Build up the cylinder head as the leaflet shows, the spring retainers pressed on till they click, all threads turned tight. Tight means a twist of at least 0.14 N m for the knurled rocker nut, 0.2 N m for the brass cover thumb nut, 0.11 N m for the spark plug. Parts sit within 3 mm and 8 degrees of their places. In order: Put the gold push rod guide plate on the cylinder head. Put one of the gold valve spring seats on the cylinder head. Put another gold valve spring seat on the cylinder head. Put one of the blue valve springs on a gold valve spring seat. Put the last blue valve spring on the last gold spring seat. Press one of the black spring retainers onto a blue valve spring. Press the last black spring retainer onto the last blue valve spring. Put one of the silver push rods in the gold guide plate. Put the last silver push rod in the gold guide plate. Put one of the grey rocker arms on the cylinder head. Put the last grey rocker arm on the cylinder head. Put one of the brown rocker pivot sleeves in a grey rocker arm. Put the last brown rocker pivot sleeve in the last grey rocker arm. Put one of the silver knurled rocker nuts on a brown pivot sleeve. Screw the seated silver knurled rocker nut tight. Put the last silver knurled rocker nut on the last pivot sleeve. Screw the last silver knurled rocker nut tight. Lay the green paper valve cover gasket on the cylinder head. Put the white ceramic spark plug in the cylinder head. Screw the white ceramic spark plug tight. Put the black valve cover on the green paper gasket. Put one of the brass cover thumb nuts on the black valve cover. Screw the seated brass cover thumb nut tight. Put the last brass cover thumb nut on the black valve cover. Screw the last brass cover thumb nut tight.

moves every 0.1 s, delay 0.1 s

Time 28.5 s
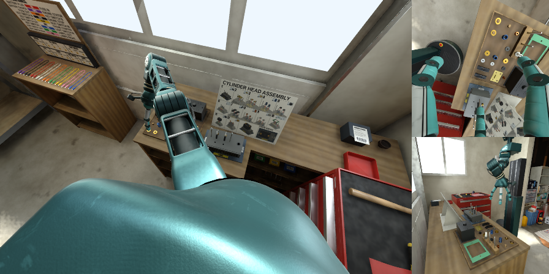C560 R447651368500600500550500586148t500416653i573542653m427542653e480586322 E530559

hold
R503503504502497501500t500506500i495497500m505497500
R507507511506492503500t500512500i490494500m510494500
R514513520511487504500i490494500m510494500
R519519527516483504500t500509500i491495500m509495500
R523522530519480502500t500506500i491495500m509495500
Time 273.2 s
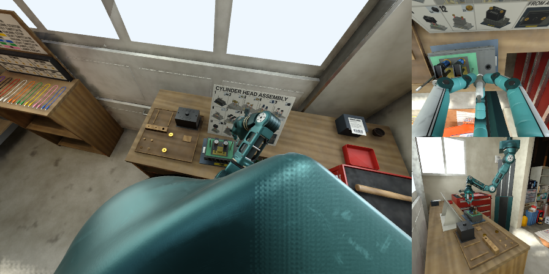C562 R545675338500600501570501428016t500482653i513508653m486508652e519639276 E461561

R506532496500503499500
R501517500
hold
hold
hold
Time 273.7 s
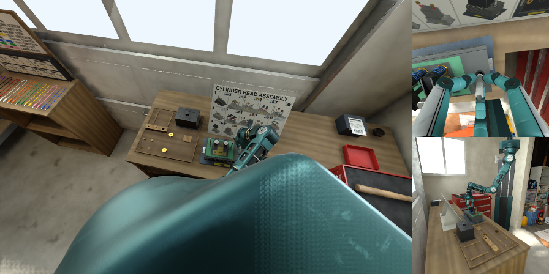C562 R550688335500600500566500424016t500482653i513508653m486508652e519641272 E461561

hold
R500505499500500501500
R500510499
R500511499500500501500
R500509499
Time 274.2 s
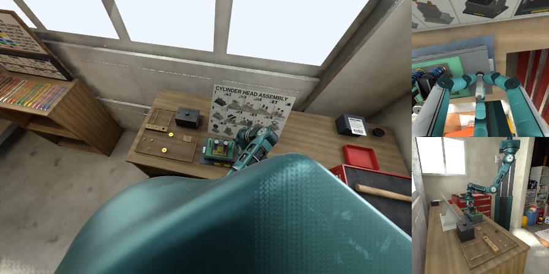C562 R550691335499600500566501425016t500482653i513508653m486508652e519641271 E461561

R500505500
Rm508494495
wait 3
Rt500504499i496497498m504497498
Rt500499500i499500500m500500501
Ri501500500m499500500
Rt500498500i501501500m499501500
Rt500498499i502501499m498501499
Rt500497500i502501500m497502500
Rt500497500i506503500m496502500
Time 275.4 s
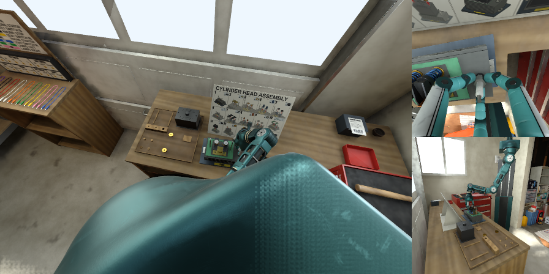C562 R550693335499600500566501424021t500480653i516509653m484509652e519641271 E461561

Ri504502500
R500500500
hold
R495499505
R486498515
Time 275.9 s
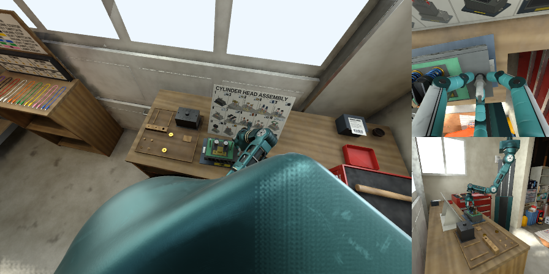C562 R549693335499600500566501424029t500477653i520511653m481511652e519641271 E461561

R484497507499500499500
R489499482
R505500469
R525502473i494496498
R531500498i491495497
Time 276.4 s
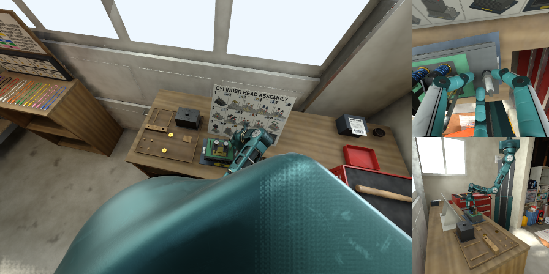C562 R546692331500600500566499425034t500477653i527516655m481511652e515643267 E461561

R521499526i497498499
R506500537t500507498
R480502525t500509497
R469501501t500503499
R476501476t500500499m509495498
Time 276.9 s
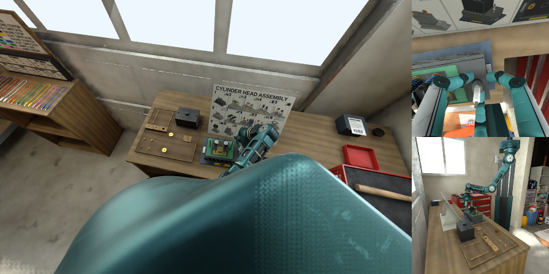C562 R549692338499600498566499425035t500477653i519511652m472516654e519639275 E461561

R498499467t500499500
R523501474m501499499
R532501500i491495497
R523500527i497498499m499500500
R507500538i499500500
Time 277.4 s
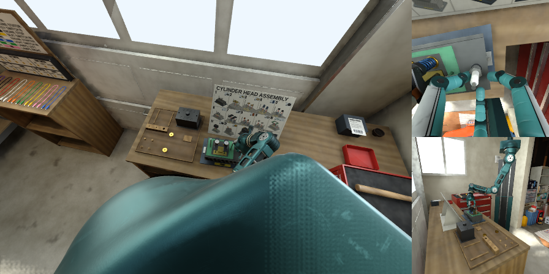C561 R551692331498600499566501425032t500472653i520512653m481511652e520642271 E461561

R480501525t500508498
R467501500t500502500
R474501476m509495498
R498499467m506497499
R523501475m502499500
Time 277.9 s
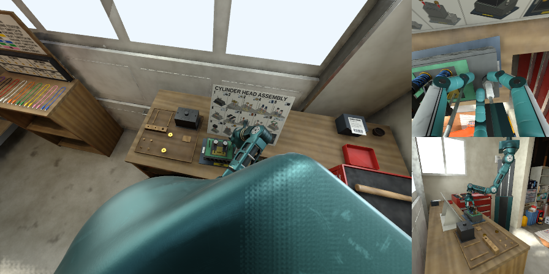C562 R545692335501600500566500425034t500478652i525514654m479512653e515642270 E461561

R532501500500500501500i491495497
R523500527i497498499
R507500537i499500500
R480501525t500508497
R467501501t500502499
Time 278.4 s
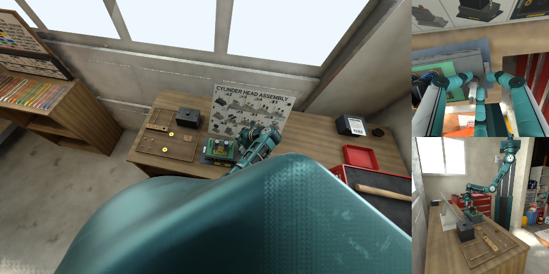C561 R554692338500600499566500425031t500476653i519511652m479512653e522639275 E461561

R474501476
R498499467t500499501m505497498
R524501475m501499499
R532501501t500499500i491495496
R523500527i497498498
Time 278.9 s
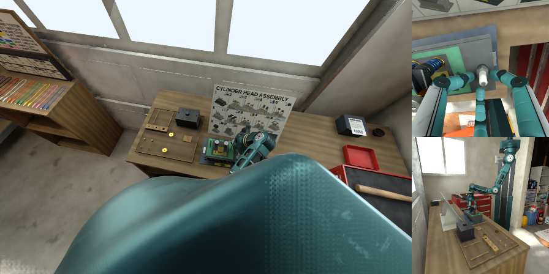C562 R550692330500600500566500425030t500477653i522513654m481511652e518643268 E461561

R507500538t500506498i499500499
R479501525t500509497
R467501500t500502500
R474501476i501500501m509495498
R498499468m505497499
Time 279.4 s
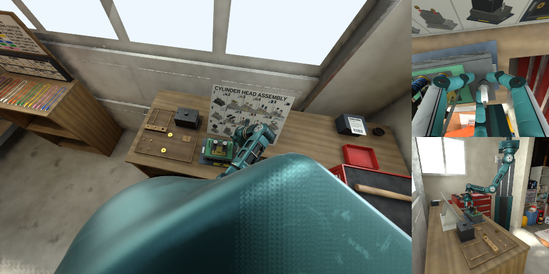C562 R545693338499600499566500425031t500478652i519511652m476514653e516641273 E461561

R523501475m502499500
R532501500i491495497
R523500527i497498499m499500500
R511500532t500506498
R493501509t500509497
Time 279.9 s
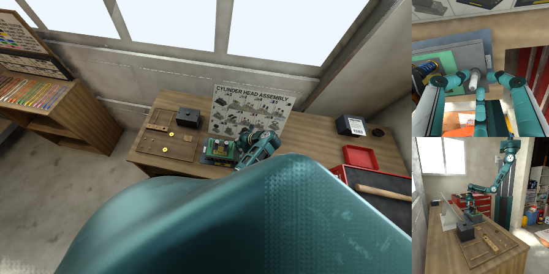C561 R554692335499600500566501425033t500471655i519511652m481511652e522640274 E461561

R484501492t500502499
R486500491
R493498496t500499501
hold
Rt500499500
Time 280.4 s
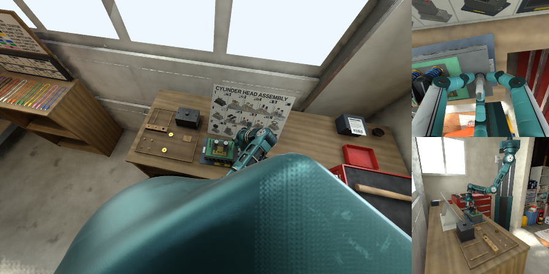C561 R550692335500600500566500425029t500478652i519511652m480512652e519641272 E461561

hold
hold
hold
hold
hold
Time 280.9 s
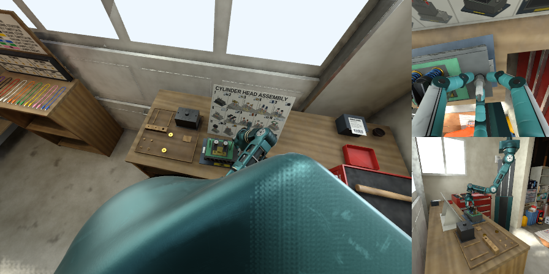C562 R549693334500600500566500425029t500477652i519511652m480512652e518641271 E461561

R491501511
R484501516
R486500496
R495500472
R515500469
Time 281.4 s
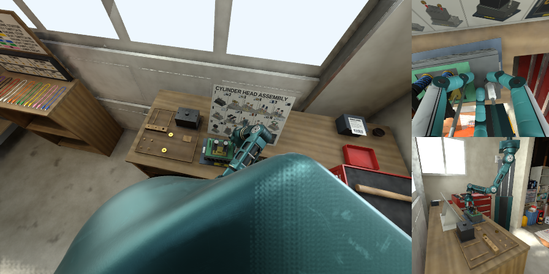C562 R545693337500600500566500425030t500477652i521512653m480512652e516642271 E461561

R530501482
R528499512i494497498
R515500534i498499499
R495501534t500510498
R472502514
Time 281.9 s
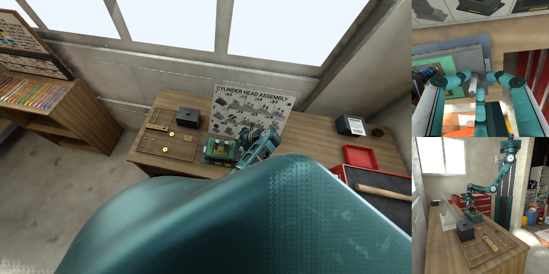C561 R554692337500600500566500425031t500474653i519511652m480512652e523639276 E461561

R470501487t500501500m507496499
R485500467i501500500m509495498
R512499470m503498499
R530502485i491495498
R530500515
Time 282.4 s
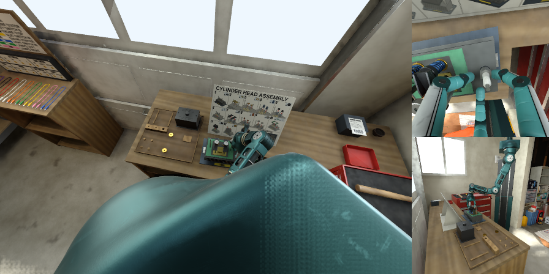C562 R548693330500600500566500425032t500478652i524514653m481511652e517643267 E461561

R516500535i498499500
R494501533t500510497m499500500
R470501512i501500500
R467500487t500501500m507496499
R484500468m509495498
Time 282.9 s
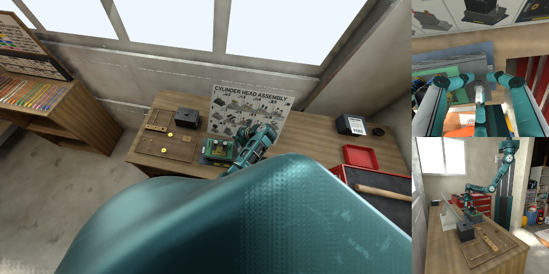C562 R547693338499600499566500425033t500478652i519511653m473515654e517640274 E461561

R512501471m503498499
R530502485t500499500i491495497
R530500514i494496498m499500500
R516500534i498499500
R493500532t500510497
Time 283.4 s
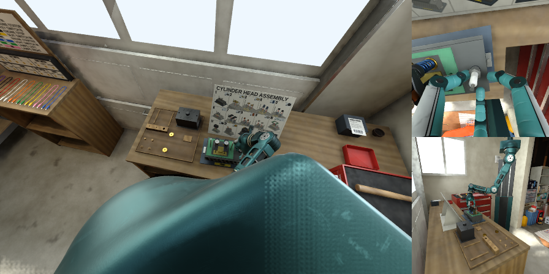C561 R553693332498600500566501425034t500468655i520511652m481511652e521641272 E461561

R469501513
R467500487t500501500
R484499468m509495498
R513500470m503498499
R531503483i490494496
